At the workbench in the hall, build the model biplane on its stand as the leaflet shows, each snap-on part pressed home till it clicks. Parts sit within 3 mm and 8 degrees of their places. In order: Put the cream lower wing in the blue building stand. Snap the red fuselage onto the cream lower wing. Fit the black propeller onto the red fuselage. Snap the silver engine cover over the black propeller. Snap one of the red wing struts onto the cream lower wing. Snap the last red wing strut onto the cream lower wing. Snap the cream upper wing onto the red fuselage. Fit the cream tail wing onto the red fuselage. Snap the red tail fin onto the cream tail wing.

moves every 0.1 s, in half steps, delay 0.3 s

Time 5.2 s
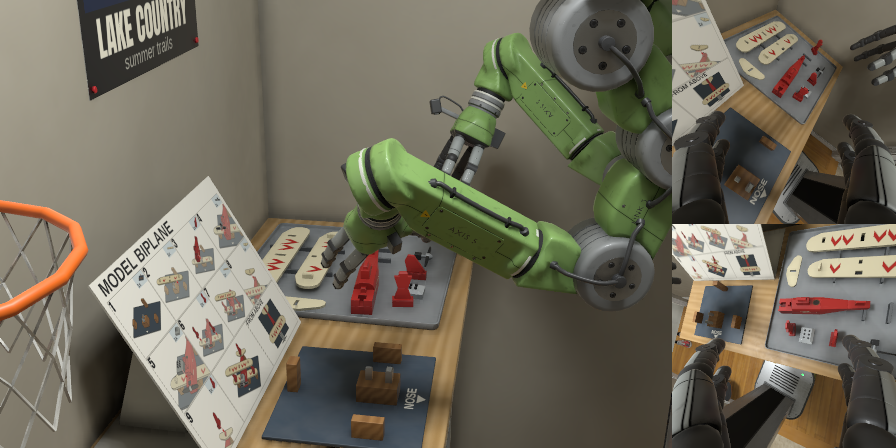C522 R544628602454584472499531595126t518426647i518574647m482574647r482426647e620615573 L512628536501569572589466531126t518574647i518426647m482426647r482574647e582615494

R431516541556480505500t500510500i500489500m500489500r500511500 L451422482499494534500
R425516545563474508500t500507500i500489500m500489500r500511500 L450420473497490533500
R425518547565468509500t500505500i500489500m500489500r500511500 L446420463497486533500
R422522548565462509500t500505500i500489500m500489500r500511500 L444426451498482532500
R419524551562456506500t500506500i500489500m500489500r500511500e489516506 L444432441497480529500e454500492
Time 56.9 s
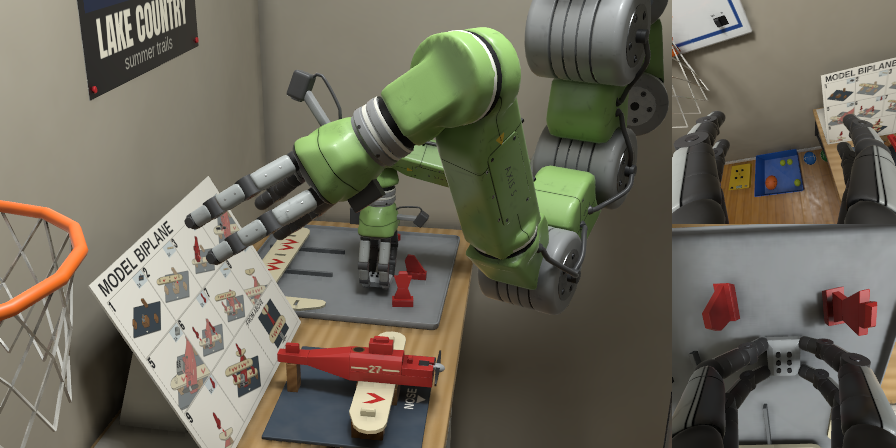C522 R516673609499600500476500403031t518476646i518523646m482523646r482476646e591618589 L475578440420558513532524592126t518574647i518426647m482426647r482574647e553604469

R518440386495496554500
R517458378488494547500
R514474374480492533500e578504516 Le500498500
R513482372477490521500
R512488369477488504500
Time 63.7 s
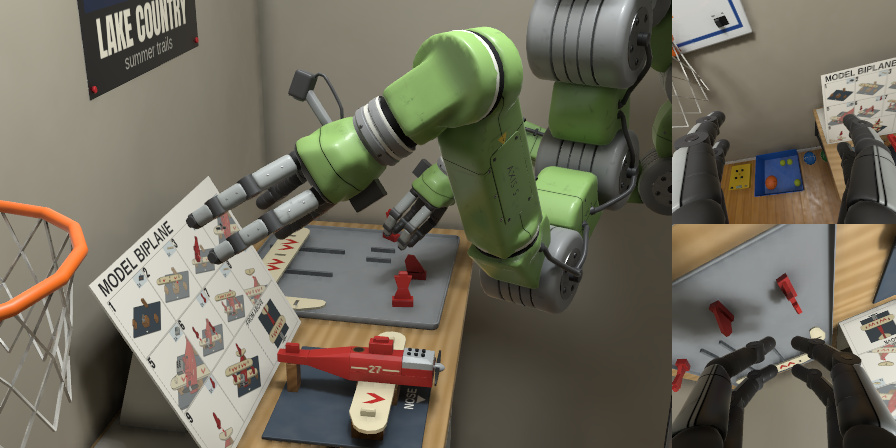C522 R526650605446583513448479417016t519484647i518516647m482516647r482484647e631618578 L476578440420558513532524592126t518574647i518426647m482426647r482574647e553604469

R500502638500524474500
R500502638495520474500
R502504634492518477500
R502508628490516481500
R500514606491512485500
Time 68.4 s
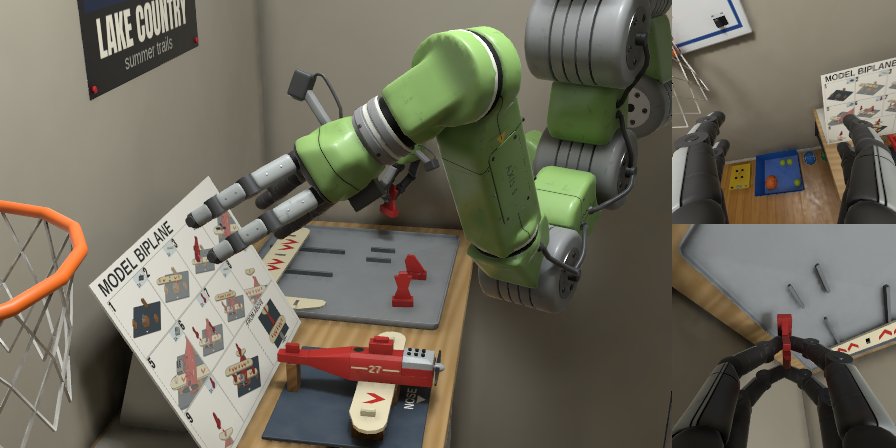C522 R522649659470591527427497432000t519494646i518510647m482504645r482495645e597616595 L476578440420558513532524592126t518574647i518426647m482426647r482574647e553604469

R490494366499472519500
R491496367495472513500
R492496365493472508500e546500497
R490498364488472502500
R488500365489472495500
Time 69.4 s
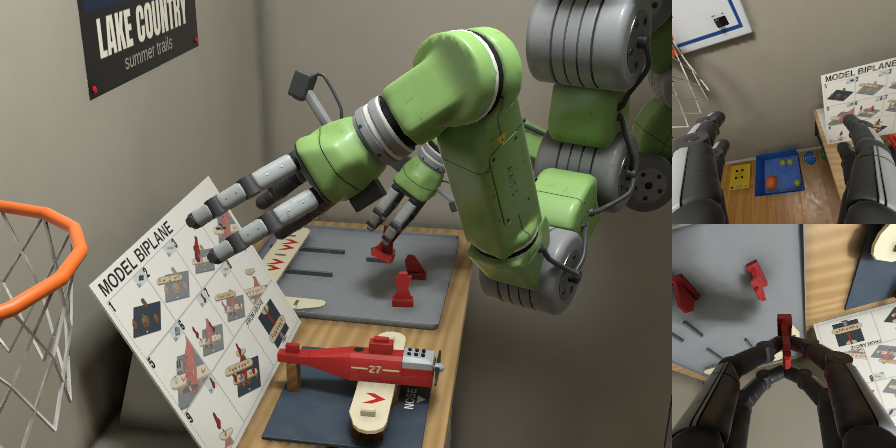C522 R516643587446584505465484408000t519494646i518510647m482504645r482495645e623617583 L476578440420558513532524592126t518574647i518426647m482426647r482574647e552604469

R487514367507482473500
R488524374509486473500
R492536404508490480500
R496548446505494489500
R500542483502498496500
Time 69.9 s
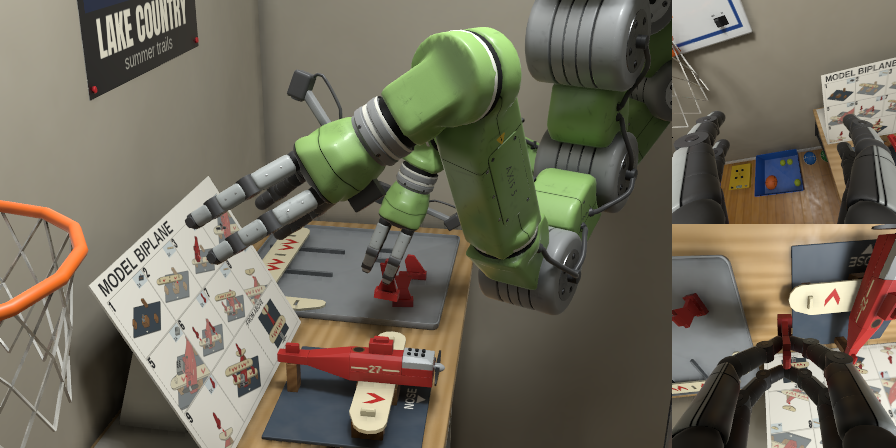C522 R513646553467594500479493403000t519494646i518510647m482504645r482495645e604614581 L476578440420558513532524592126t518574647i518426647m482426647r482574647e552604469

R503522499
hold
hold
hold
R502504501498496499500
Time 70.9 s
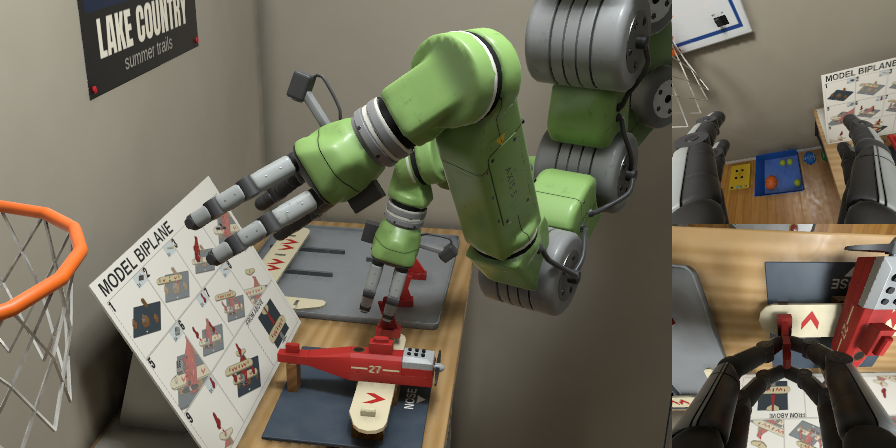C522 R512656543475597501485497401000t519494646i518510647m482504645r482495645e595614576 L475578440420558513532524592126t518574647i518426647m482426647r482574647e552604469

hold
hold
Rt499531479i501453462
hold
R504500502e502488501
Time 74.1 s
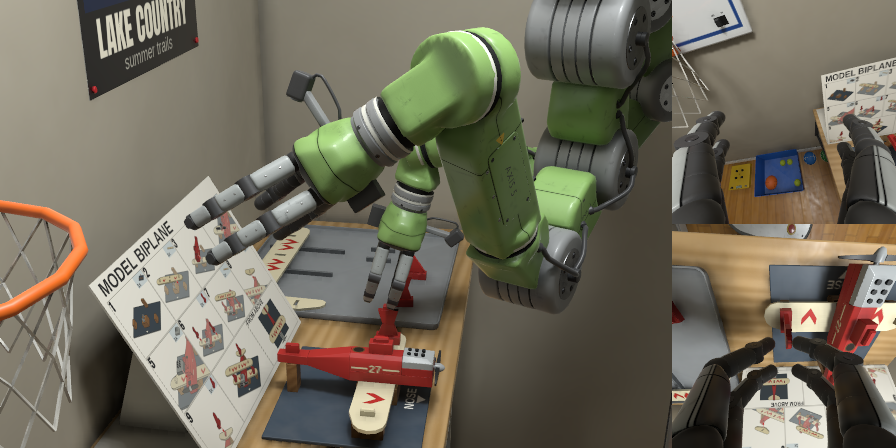C522 R515648545471596498486493401018t518483646i518517646m482516647r482484646e598611578 L475578440420558513532524592126t518574647i518426647m482426647r482574647e553604469

R518496626513496501500
R513506626516496481500e486494497
R511520621516496461500e441490496
R507546600510496448500e417482503 Le501500503
R505570573503496445500
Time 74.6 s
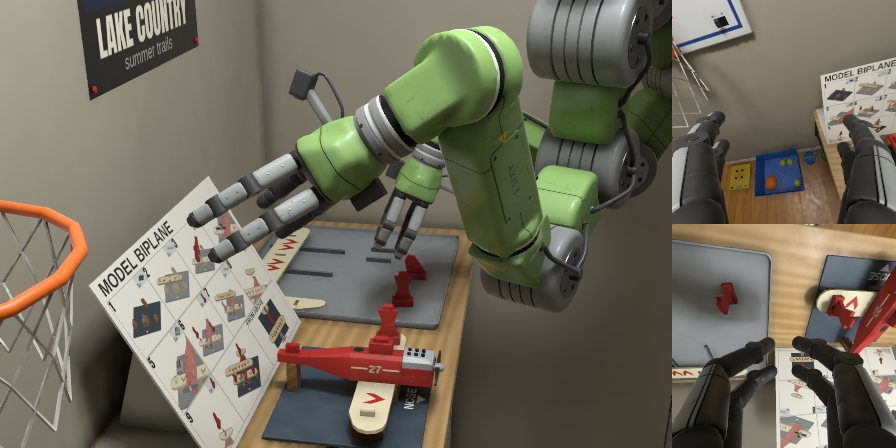C522 R519640573462592496492492401018t518483646i518517646m482516647r482484646e613612584 L476578440420558513532524592126t518574647i518426647m482426647r482574647e553604469

R504572543501498461500
R504556517501500481500
R506532502
R504510500
hold
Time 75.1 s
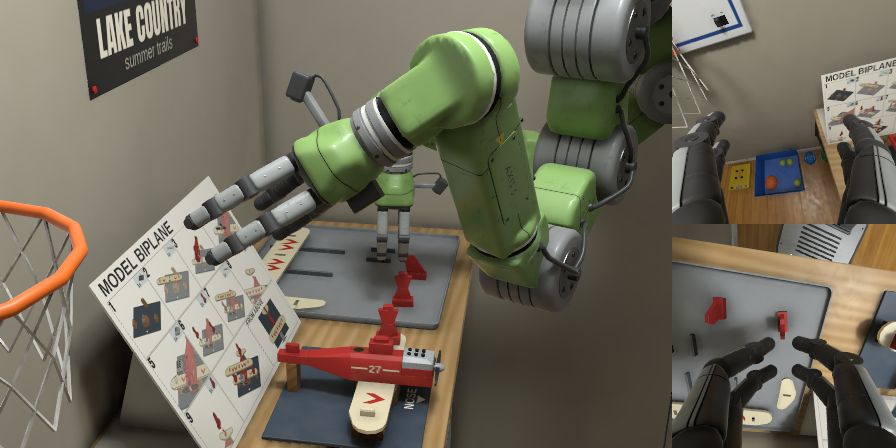C522 R521653592498600499494499400018t518483646i518517646m482516647r482484646e597609585 L475579440420558513532524592126t518574647i518426647m482426647r482574647e553603469

hold
R499516502
R501536503
R502548501
R504548500
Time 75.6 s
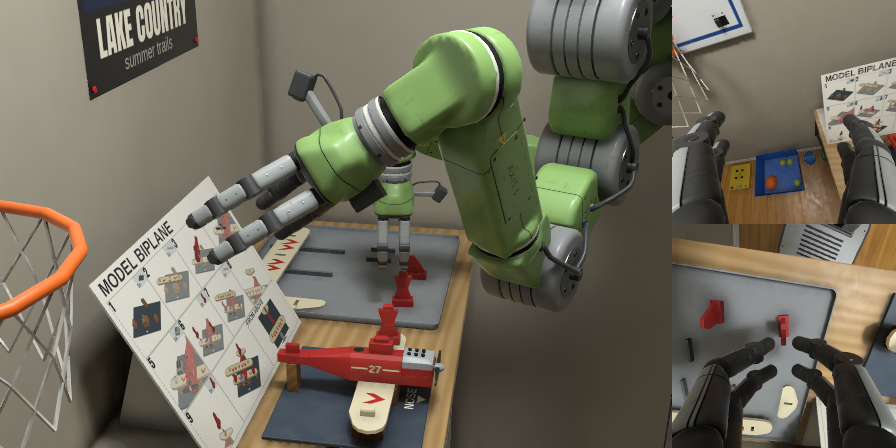C522 R522657592500600500494500400018t518483646i518517646m482516647r482484646e597610585 L476578440420558513532524592126t518574647i518426647m482426647r482574647e553603469

R504540500
R504530502
R502514501
R502504501
hold
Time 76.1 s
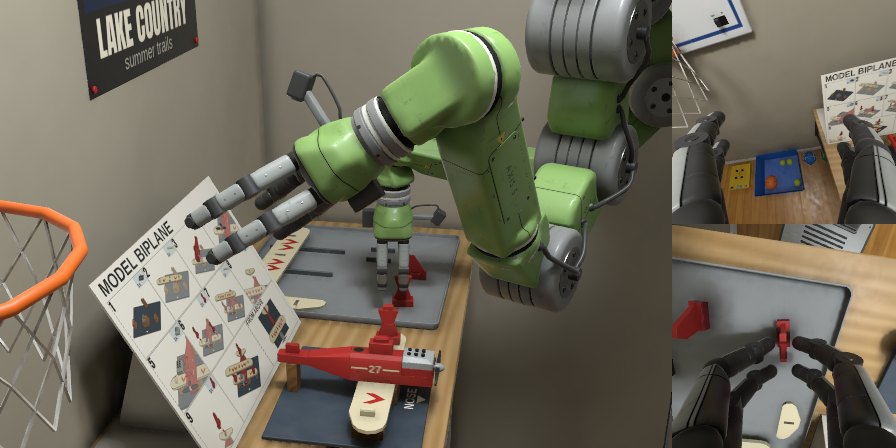C522 R521668592500600500494500400018t518483646i518517646m482516647r482484646e598613585 L475578440420558513532524592126t518574647i518426647m482426647r482574647e553603469

hold
Rt500504500i500496500m500495500r500504500
R502498501500498500500
Rt500504500i500496500m500495500r500504500
Rt500504500i500496500m500495500r500504500
Rt500504500i500496500m500495500r500504500
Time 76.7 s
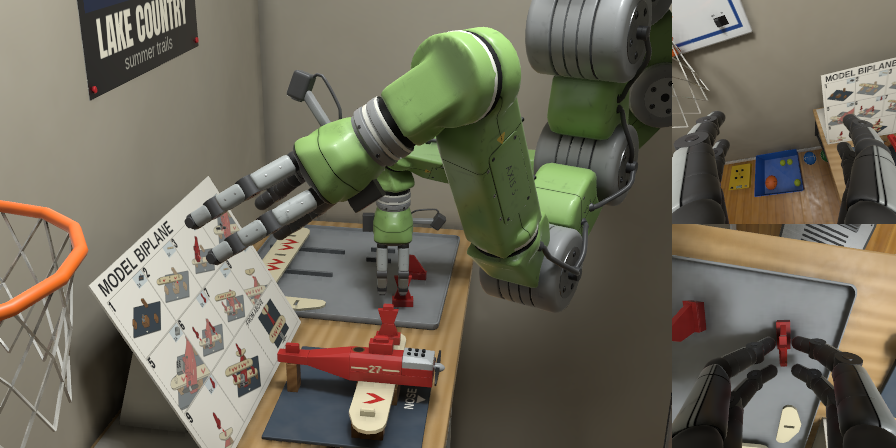C522 R521669592500600500494500400015t518485646i518516646m482515647r482485646e598614585 L475578440420558513532524592126t518574647i518426647m482426647r482574647e553603469

Rt500504500i500496500m500495500r500504500
Rt500504500i500495500m500495500r500505500
Rt500499500i500501500m500496500r500505500
Ri500501500r500505500
Rt500513494i500482491m500482490r500516491
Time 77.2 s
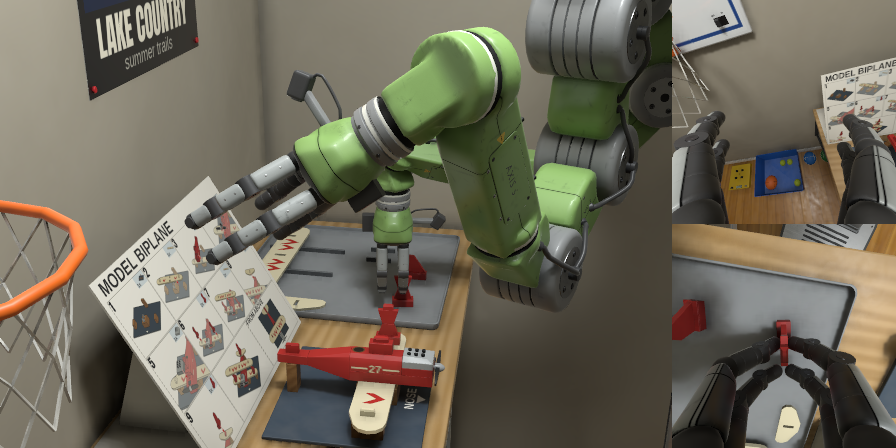C522 R521669592500600500495500400005t518490647i518511647m482508647r482491646e598614585 L475578440420558513532524592126t518574647i518426647m482426647r482574647e553603469

Rt500525486i500465479m500466477r500532478
Rt500533478i500456466m500457463r500542465
Rt500531479m500458465r500540467
Ri500457467
Rm500459466
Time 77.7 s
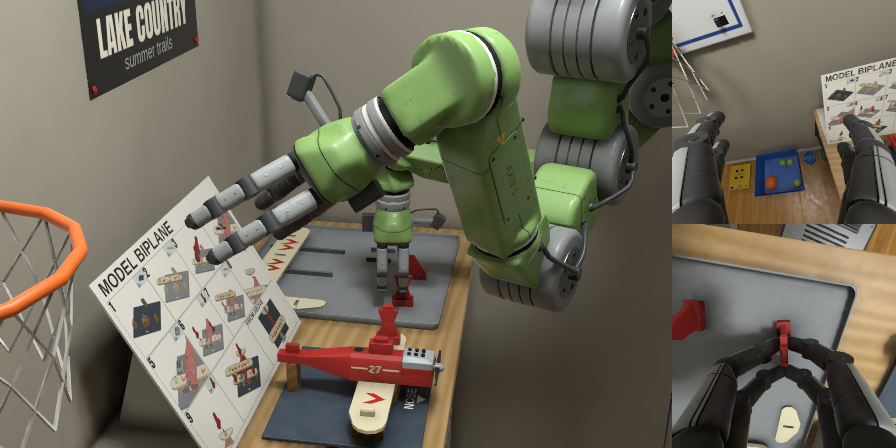C522 R521669592500600500495500400001t518492646i518509646m482505646r482495645e598614585 L475578440420558513532524592126t518574647i518426647m482426647r482574647e553603469

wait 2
R504474502
R503446499499500502500
R502410494501502513500
R502390486501502524500
R499384459499502539500
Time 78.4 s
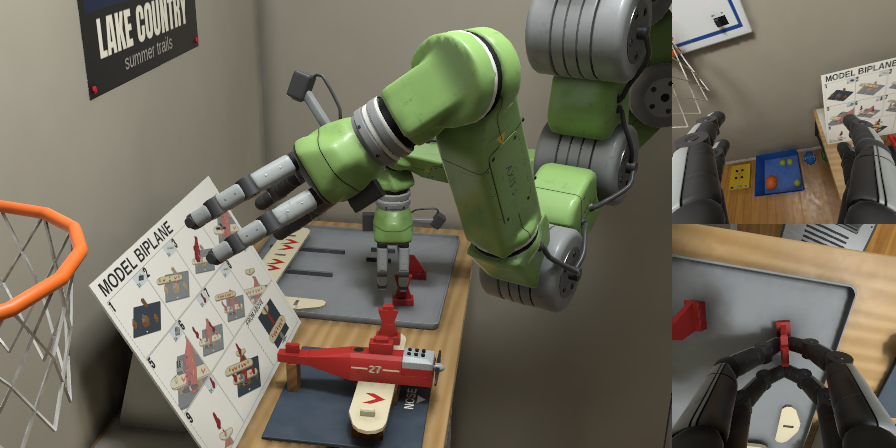C522 R521668592500600500495500400000t518493645i518509646m482504646r482495645e598614585 L475578440420558513532524592126t518574647i518426647m482426647r482574647e553603469

R493396426495502550500e565506494
R488422398489502554500
R483444381482502551500
R479462371474502543500
R476476367469500533500
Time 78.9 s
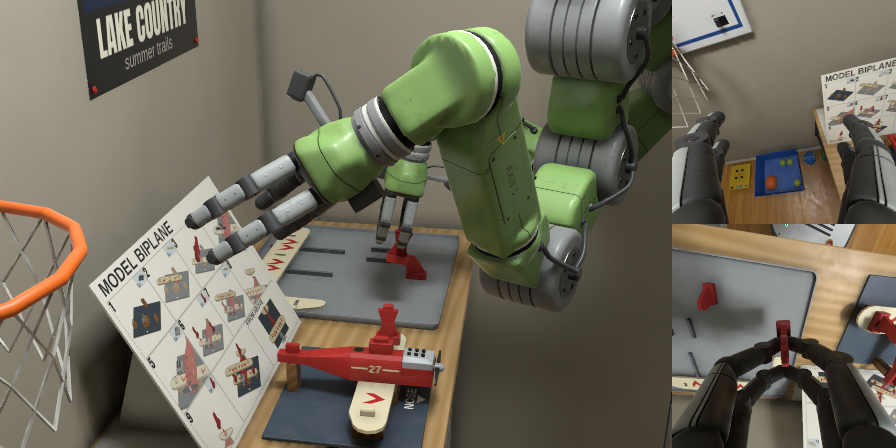C522 R520642584474597500493498400000t518493645i518509646m482504646r482495645e607610583 L476578440420558513532524592126t518574647i518426647m482426647r482574647e553604469

R472484366471498518500
R473488364472496504500
R471492363479498489500
R470496361487498478500
R469502358496500466500e381466421
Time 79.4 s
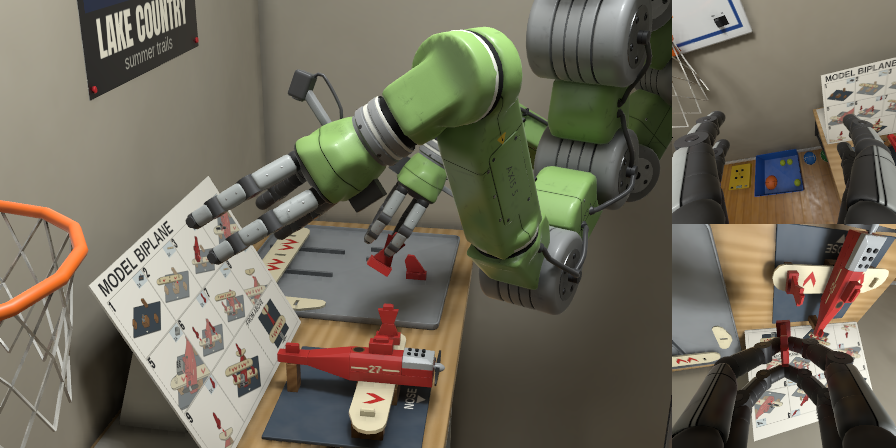C522 R514632554445582485495478403000t518493645i518509646m482504646r482495645e614614585 L476578440420558513532524592126t518574647i518426647m482426647r482574647e552604469

R470508361507500457500e370450404
R472518372514500454500
R474528384521502454500
R481552404524502456500
R486580428525502460500
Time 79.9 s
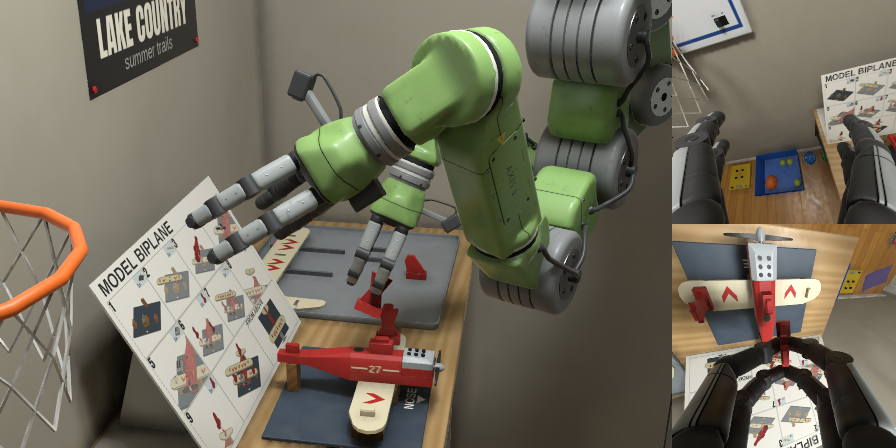C522 R506633516464590477489472405000t518493645i518509646m482504646r482495645e588607569 L476578440420558513532524592126t518574647i518426647m482426647r482574647e553604469

R495590459518502471500
R500578485
R504550500501500498500
R505522504
hold
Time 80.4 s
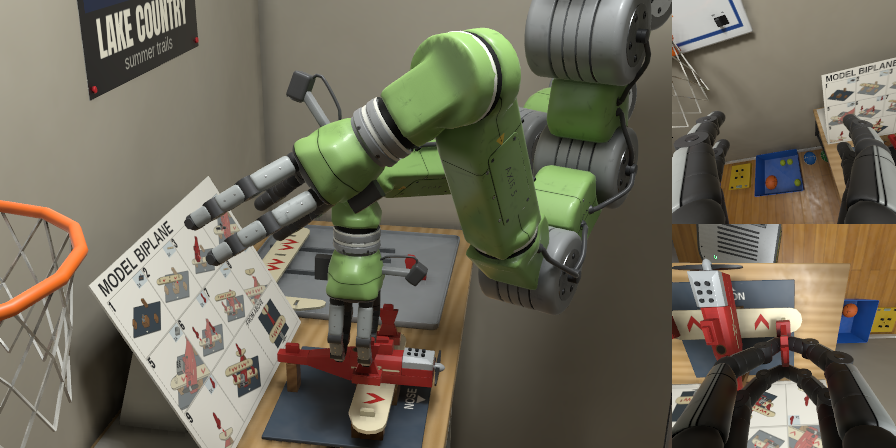C522 R502649494499600498481498402000t518493645i518509646m482504646r482495645e563589545 L475579440420558513532524592126t518574647i518426647m482426647r482574647e553604469

hold
R502502501
R502506501500504500500
R505508504498508499500
R504508506
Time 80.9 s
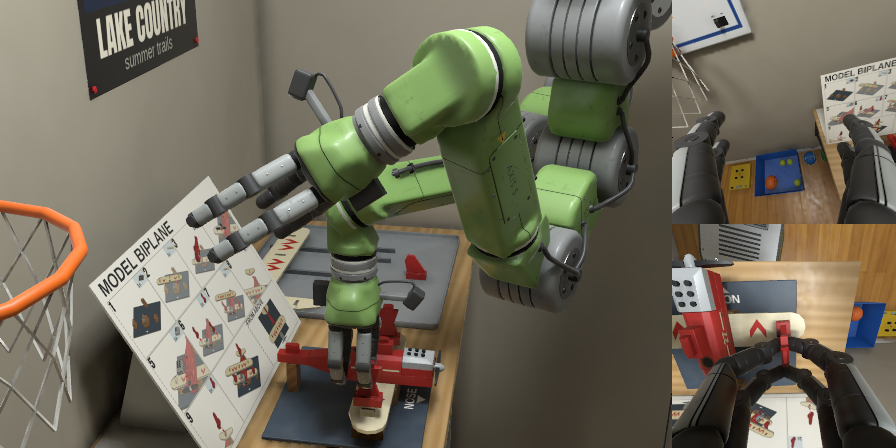C522 R502655494500600498481498402000t518493645i518509646m482504646r482495645e562590544 L476578440420558513532524592126t518574647i518426647m482426647r482574647e553604469

R505508504
R504508502
R502506501
R502504501
hold
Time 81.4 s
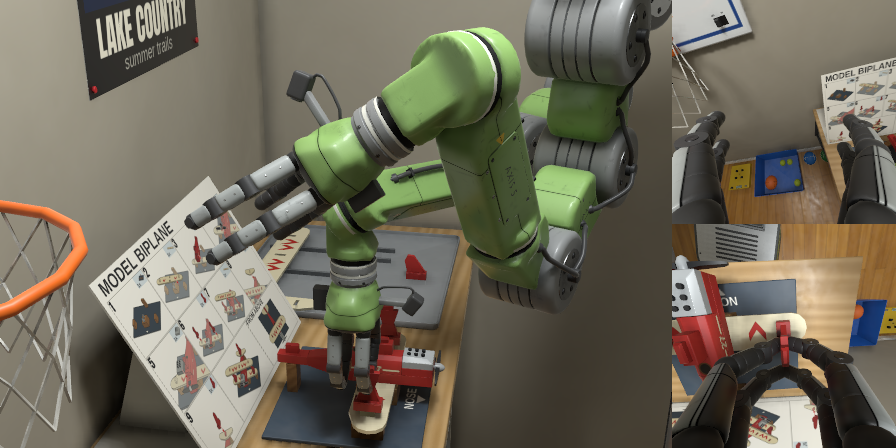C522 R502657494500600497477498403000t518493645i518509646m482504646r482495645e563591545 L475578440420558513532524592126t518574647i518426647m482426647r482574647e553604469

hold
hold
hold
hold
R504498502
hold
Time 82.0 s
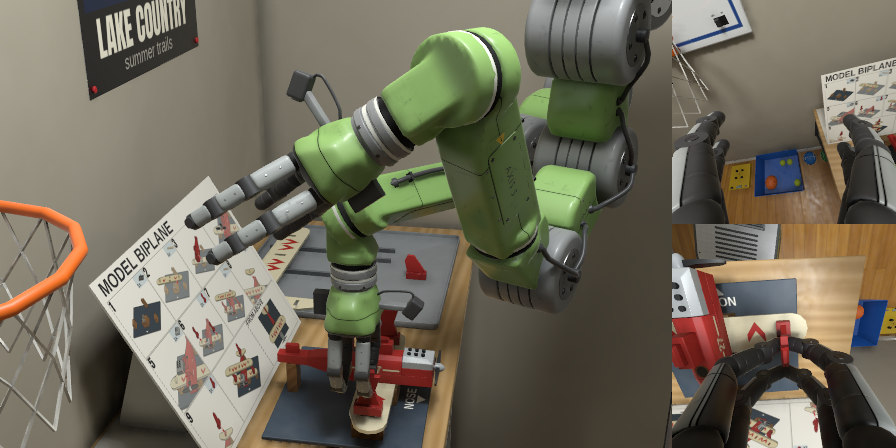C522 R502659494500600498477498403000t518493645i518509646m482504646r482495645e563592545 L475578440420558513532524592126t518574647i518426647m482426647r482574647e553604469

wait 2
R504504502
R504512502
R504514502
R504514502t501529481i499457467
R504516502501500498500
R505518504
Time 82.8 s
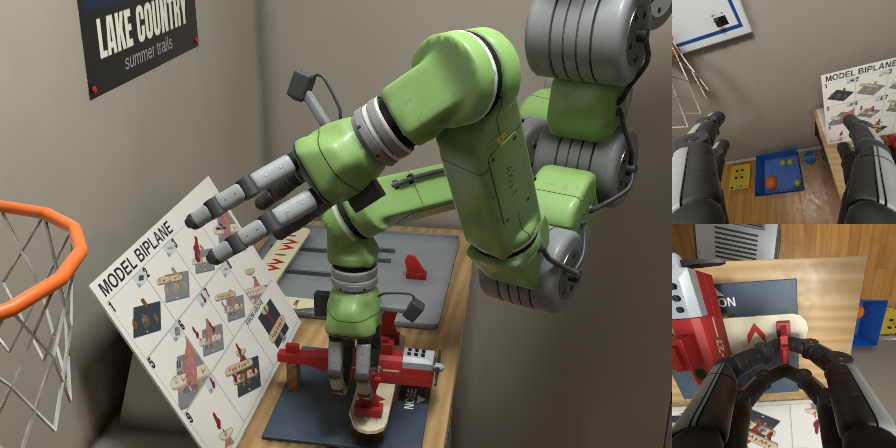C522 R503660494500600497477498403000t518493645i518509646m482504646r482495645e563592545 L475578440420558513532524592126t518574647i518426647m482426647r482574647e553604469

hold
hold
hold
R506506502t500516492i500475487m500476486r500523487
R506498502t500499500i500499500m500499500r500501500
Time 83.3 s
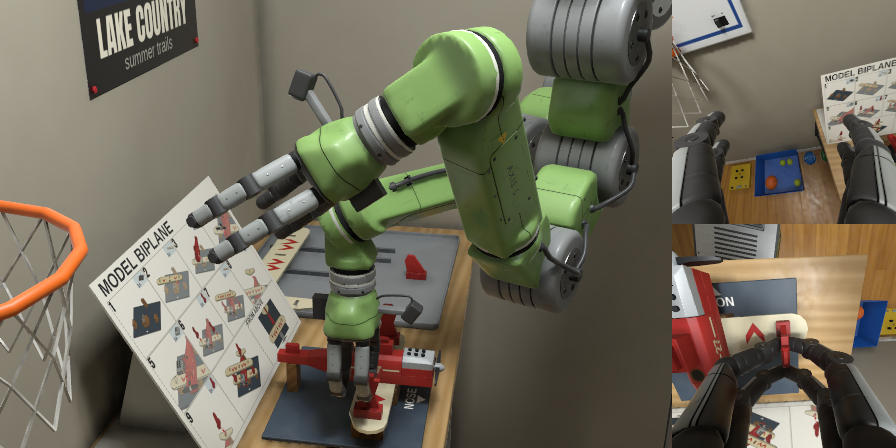C522 R502660494501600497477497403000t518493645i518509645m482504646r482495645e562591544 L476578440420558513532524592126t518574647i518426647m482426647r482574647e553604469

R506498502i500501500m500501500r500499500
Rt500499500i500501500m500501500r500499500
Rt500499499i500501499m500501499r500499499
Rt500498499i500502499m500502499r500498499
R504498502t500493500i500505500m500508500r500493500
Ri500506501r500493501
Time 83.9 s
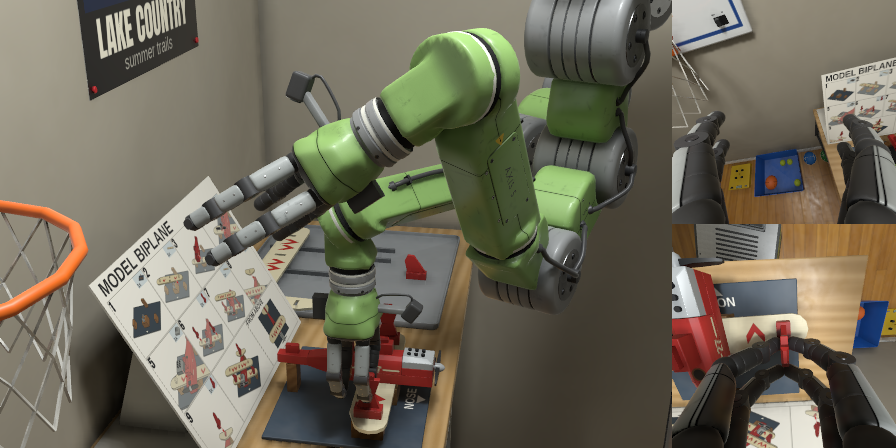C522 R502660494501600498477498403004t518491646i518511646m482507647r482493646e562592545 L475579440420558513532524592126t518574647i518426647m482426647r482574647e553604469

R502494501499500502500t500496502m500507501r500494501
R503470503498502504500t500493502i500508501m500510501r500491501
R503440510495506507500t500488501i500511500m500513500r500486500
R498414532486514518500t500484500i500516500m500517500r500482500
R493402560478522528500t500482500i500518500m500519500r500481500e552538564
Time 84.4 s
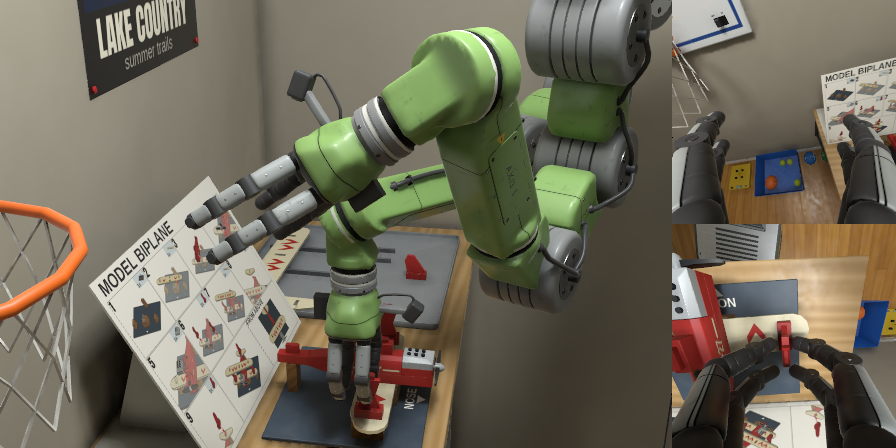C522 R503660495501600498477498403016t518484645i518516646m482513646r482487646e562592545 L476578440420558513532524592126t518574647i518426647m482426647r482574647e553604469

R488412592476528533500t500485500i500515500m500516500r500484500e565550580
R483430616475532535500t500491500e571550585
R478452629477536536500e574548584
R476464633478538534500
R474474634481542531500
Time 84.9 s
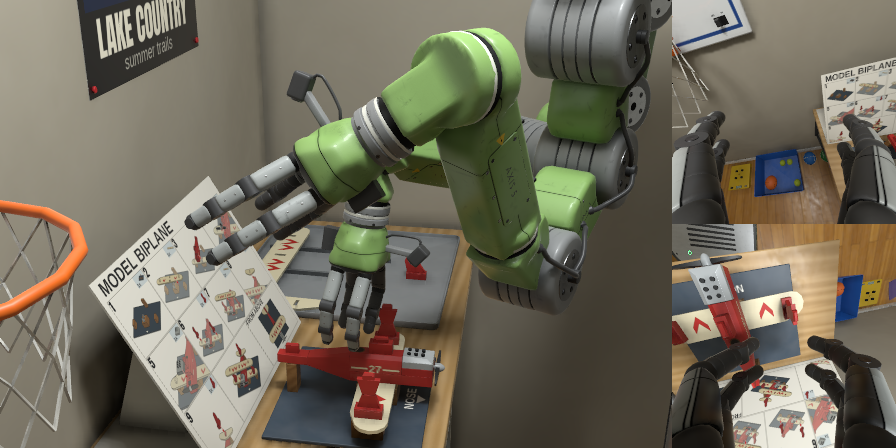C522 R501642502485598487468482407053t518465647i518534647m482533647r482467646e573599558 L475578440420558513532523592126t518574647i518426647m482426647r482574647e553604469

R473478636484544530500
R475484637487544523500
R474486638489544517500
R472490638489546511500
R472492638490546503500
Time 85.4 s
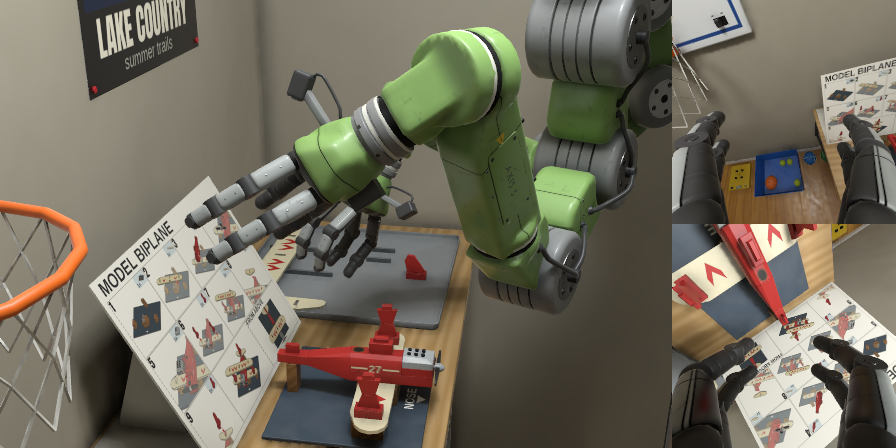C522 R493630538449583480448451430065t518459647i518541647m482540647r482459646e591609576 L475578440420558513532524592126t518574647i518426647m482426647r482574647e553604469

R470492637491546494500e471496514
R469492636493546486500 Le500498504
R468494638493546480500e431474522
R468494638492544473500
R470498639490542466500
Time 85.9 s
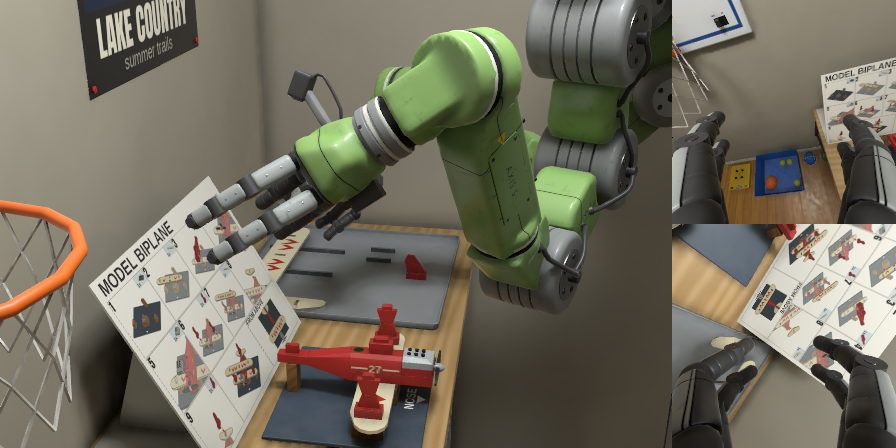C522 R485628573439579494429442460065t518459647i518541647m482540647r482459646e593610582 L476578440420558513532524592126t518574647i518426647m482426647r482574647e552604469

R467494640490540461500
R468498638489538459500
R470498632489534457500
R474502617490528461500
R478502601491522468500
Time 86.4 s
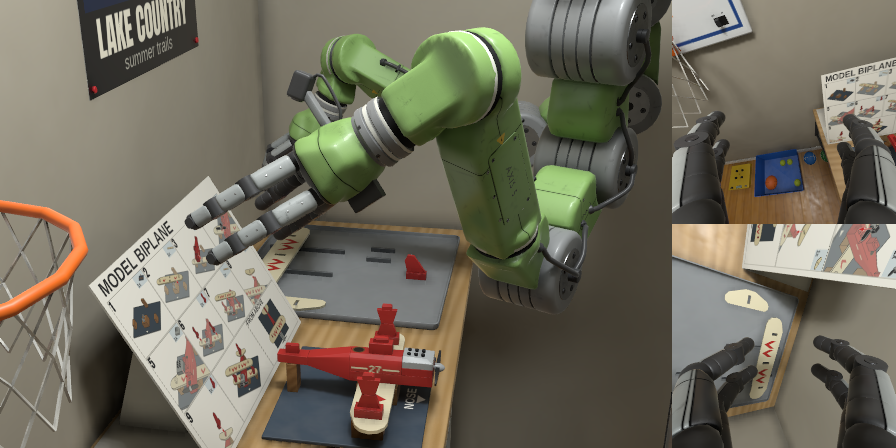C522 R477627604458591505409459491065t518459647i518541647m482540647r482459646e571598591 L475578440420558513532524592126t518574647i518426647m482426647r482574647e553604469

R482508586491518475500
R489516565492512482500
R493526543496508488500
R498520521
hold
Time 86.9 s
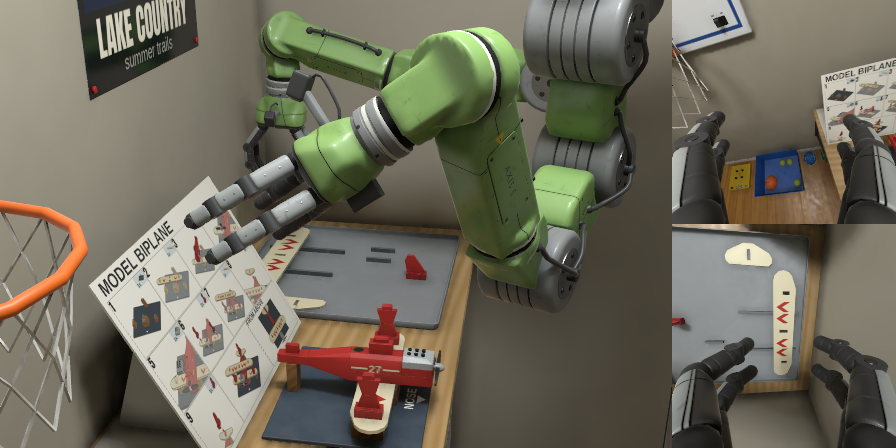C522 R469629636494600502402494519065t518459647i518541647m482540647r482459646e545574608 L475578440420558513532524592126t518574647i518426647m482426647r482574647e553604469

hold
hold
hold
hold
hold
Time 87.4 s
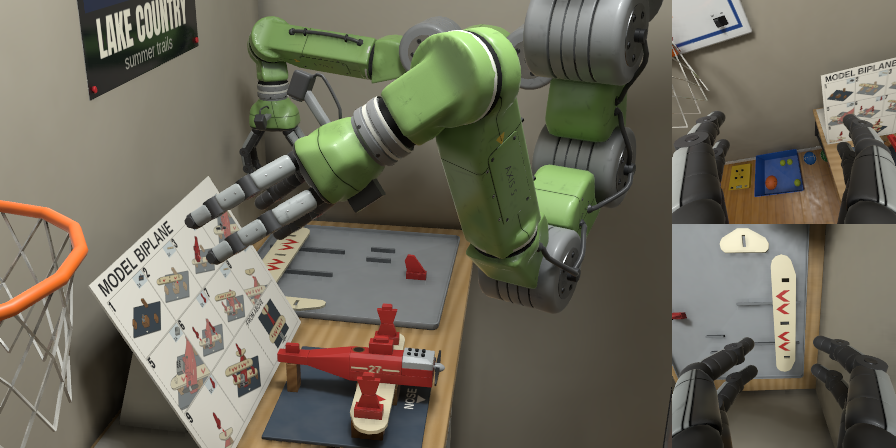C522 R468632642500600500403500523065t518459647i518541647m482540647r482459646e540568612 L475578440420558513532524592126t518574647i518426647m482426647r482574647e553604469

R503500499
hold
hold
hold
hold
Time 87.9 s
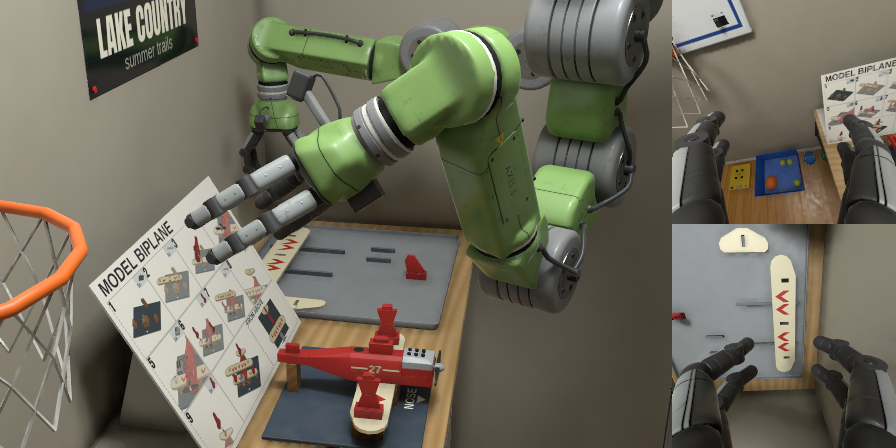C522 R468633641500600500403500523065t518459647i518541647m482540647r482459646e540569612 L475578440420558513532524592126t518574647i518426647m482426647r482574647e553604469

R504504502 L504502502
R504514502e497514501 L504514502e501512503
R504528502e497528501 L502528501e501528503
R504542500e497538501 L502542501e500540504
R503548499e497540501 L502548501e502544505
R503546499e497540501 L504544500e501544503
R504540502e497540501 L504540500e500542500
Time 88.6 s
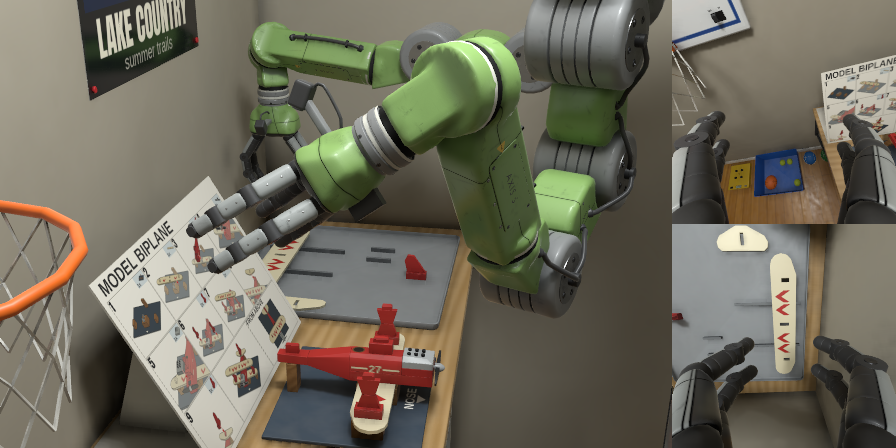C522 R468636642500600500403500523065t518459647i518541647m482540647r482459646e540572612 L476582440420558513532524592126t518574647i518426647m482426647r482574647e553606470

R504538502e499540502 L504538502e498542499
R504540502e499542502 L504540502e498542499
R504542500e497542501 L504542502e498544499
R504540500e497542501 L502540501e498542499
R503540499e497540501 L502538501e498542499
